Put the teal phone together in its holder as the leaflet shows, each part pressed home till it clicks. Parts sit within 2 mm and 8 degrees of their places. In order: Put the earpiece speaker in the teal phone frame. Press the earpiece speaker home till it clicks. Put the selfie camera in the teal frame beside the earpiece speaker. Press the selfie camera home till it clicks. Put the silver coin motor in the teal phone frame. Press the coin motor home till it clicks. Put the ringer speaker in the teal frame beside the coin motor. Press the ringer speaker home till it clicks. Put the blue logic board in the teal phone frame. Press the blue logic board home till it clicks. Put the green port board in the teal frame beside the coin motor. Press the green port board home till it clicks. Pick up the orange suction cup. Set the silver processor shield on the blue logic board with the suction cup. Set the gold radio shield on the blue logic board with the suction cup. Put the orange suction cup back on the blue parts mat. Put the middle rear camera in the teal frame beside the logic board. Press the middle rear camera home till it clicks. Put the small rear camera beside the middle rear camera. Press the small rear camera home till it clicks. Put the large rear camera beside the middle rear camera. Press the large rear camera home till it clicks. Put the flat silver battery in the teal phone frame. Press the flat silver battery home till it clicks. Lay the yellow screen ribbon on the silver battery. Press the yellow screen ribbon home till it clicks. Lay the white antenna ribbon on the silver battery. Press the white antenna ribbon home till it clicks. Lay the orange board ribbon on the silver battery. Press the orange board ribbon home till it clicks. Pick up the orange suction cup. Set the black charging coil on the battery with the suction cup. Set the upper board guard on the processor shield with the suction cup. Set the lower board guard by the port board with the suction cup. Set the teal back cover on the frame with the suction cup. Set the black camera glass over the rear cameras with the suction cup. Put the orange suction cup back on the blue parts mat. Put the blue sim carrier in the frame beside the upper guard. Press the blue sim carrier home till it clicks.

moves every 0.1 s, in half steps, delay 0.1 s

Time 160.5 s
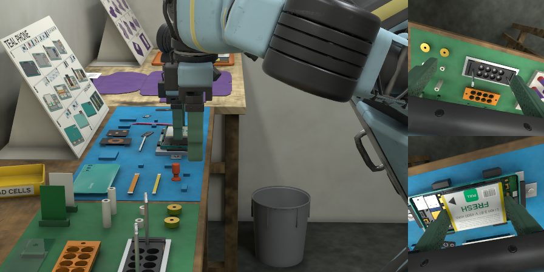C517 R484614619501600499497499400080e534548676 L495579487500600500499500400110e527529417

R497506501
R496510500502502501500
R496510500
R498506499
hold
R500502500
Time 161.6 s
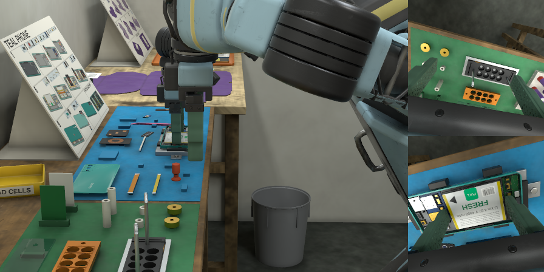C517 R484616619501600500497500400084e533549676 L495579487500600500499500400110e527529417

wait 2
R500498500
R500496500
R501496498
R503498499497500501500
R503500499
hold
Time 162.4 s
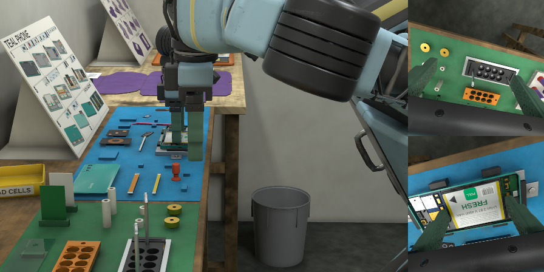C517 R484616619501600500497500400084e534549676 L495579487500600500499500400110e527529417

hold
R500500500500500500460
R500500500500500500460
R500500500500500500460
hold
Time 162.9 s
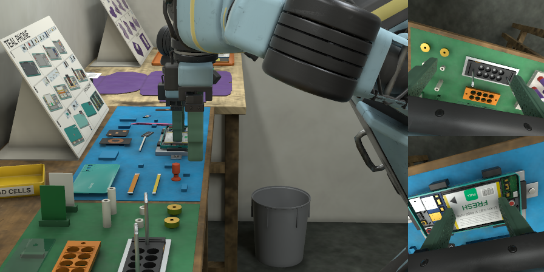C517 R484616619500600499497499400058e534549676 L495579487500600500499500400110e527529417

hold
hold
hold
R500504500
R500506500
R500510500
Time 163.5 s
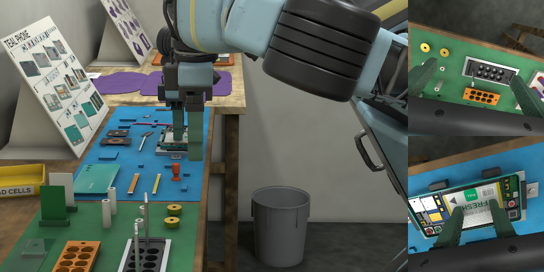C517 R484616619500600499497499400040e534549676 L495579487500600500499500400110e527529417

R500516500
R499522502
R501528503
R501530503
R499526502499498497500
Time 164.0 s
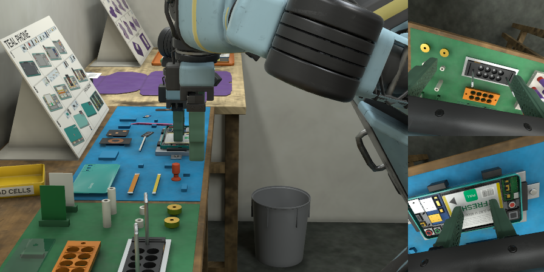C517 R484616619499600499496499400040e534549676 L496579487500600500499500400110e527529417

R499514502
R499500502e500492500
R499488502
R500476500
R503472499
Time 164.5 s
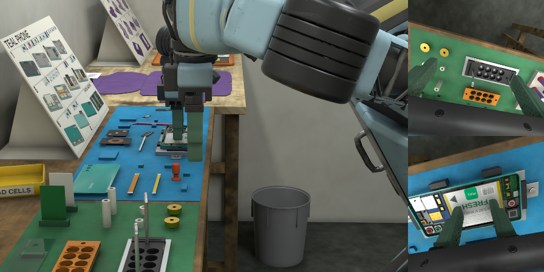C517 R484615619501600499497499400040e534548676 L495579487500600500499500400110e527529417

R500474500
R500484500
hold
R500500500
hold
R499500497500500500540
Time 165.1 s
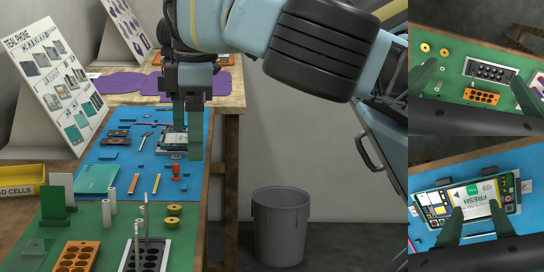C517 R484610619501600499497499400040e535547676 L495579487500600500499500400110e527529417

R498500492500500500540
R497500480500500500540
R493502455500500500540
R489502430500500500538
R486500411e438488446
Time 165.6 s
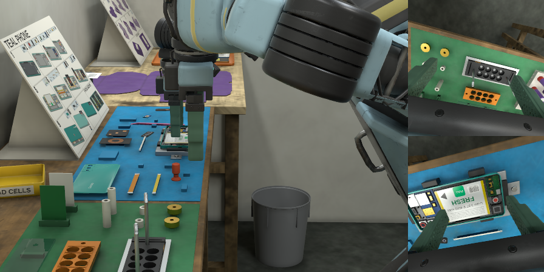C517 R483611612501600499497499400094e531546673 L495579487500600500499500400110e527529417

R485498404
R486500403
R488502404
R485500404
R485500404e449496420
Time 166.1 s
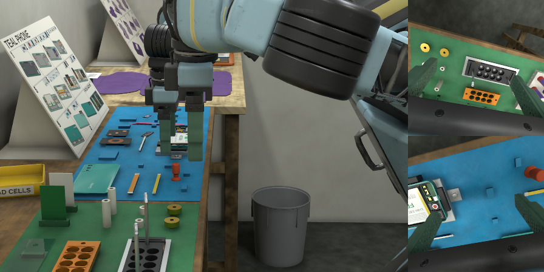C517 R479611586501600500497500400110e514545656 L495579487500600500499500400110e527529417

R486500403e453494416
R487502405499500502500
R488510412
R491522423
R492526449
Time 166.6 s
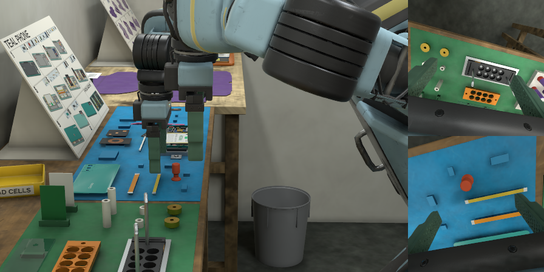C517 R476612561501600500497500400110e502545634 L495579487500600500499500400110e527529417

R496528475
R498522492
R499512497
R500504500
hold
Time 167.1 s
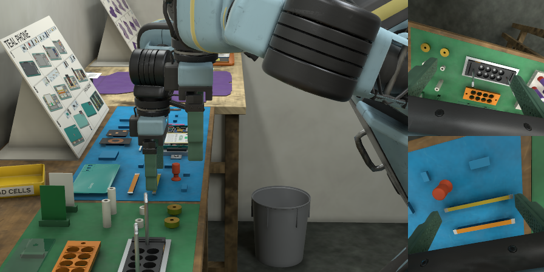C517 R475618556500600499497499400110e500549627 L495579487500600500499500400110e527529417

hold
R503506499
R504512498
R502512497
R501508498
R501506498
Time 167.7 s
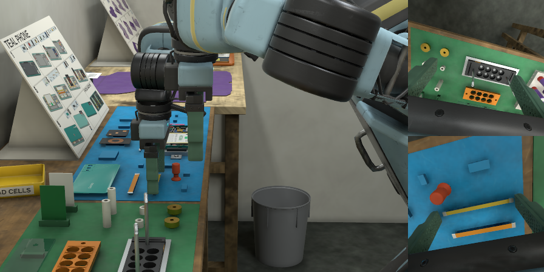C517 R475619556500600499497499400110e500550627 L495579487500600500499500400110e527529417

hold
hold
R500500500502500501494
hold
hold
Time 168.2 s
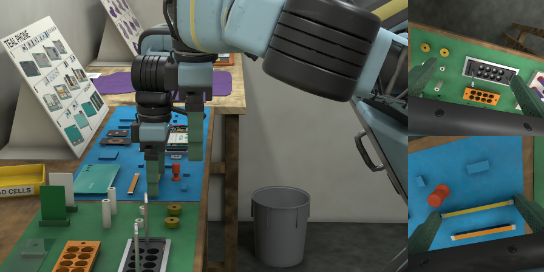C517 R475620555500600500497500400109e499551627 L495579487500600500499500400110e527529417

hold
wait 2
R501492503
R502480508
R505466528
R508458551
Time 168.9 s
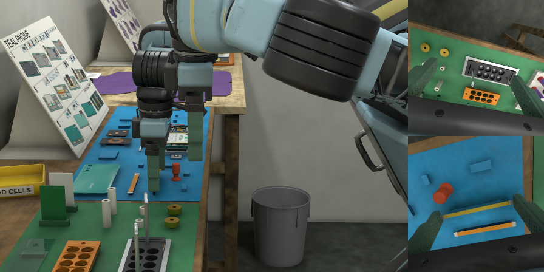C517 R476617557500600500497500400106e500549627 L495579487500600500499500400110e527529417

R512466576e527474573
R515482596499500497500e537484588
R517494604e544496589
R517500604e551498589
R515500603
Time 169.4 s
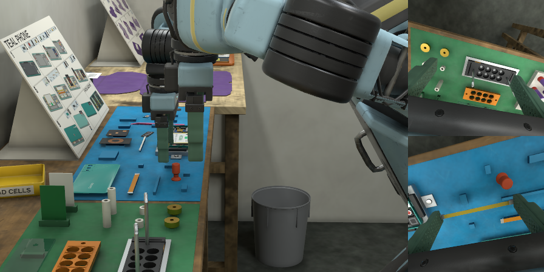C517 R480611580501600499497499400106e508545647 L495579487500600500499500400110e527529417

R517500604
R518502602
R516500601
R515502598
R516504590e564500550
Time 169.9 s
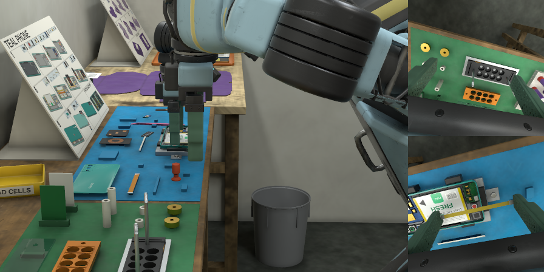C517 R484611605500600499497499400106e525546669 L495579487500600500499500400110e527529417

R510512563
R505516535
R502514513
R501508503
R500504500
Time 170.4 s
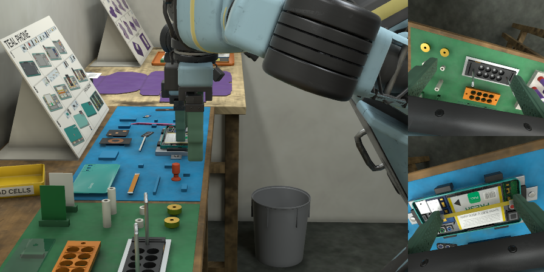C517 R486614619501600499497499400106e536548677 L495579487500600500499500400110e527529417

hold
hold
R498504499
R498506499497500501500
R499506497
R501504498497500501500
